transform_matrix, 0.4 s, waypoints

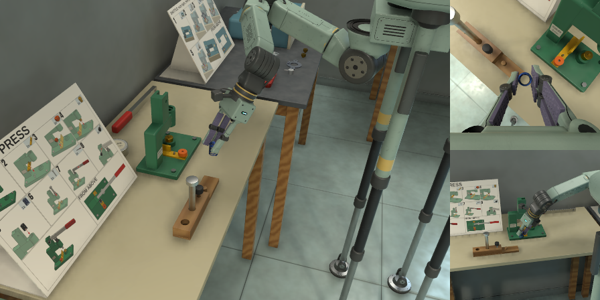R 573 351 111, 39 33 -86, 64 -77 0, 24. Base. Camera 299 1324 788, 20 -80 -57, -96 -27 4
matrix: 0.662 0.643 0.386 0.573 0.553 -0.766 0.327 0.351 0.506 -0.003 -0.862 0.111; gripper: 0.024
base: 0.000 0.000 0.000

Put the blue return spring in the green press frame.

matrix: 0.739 0.523 0.424 0.685 0.450 -0.852 0.266 0.257 0.501 -0.006 -0.866 0.182; gripper: 0.000
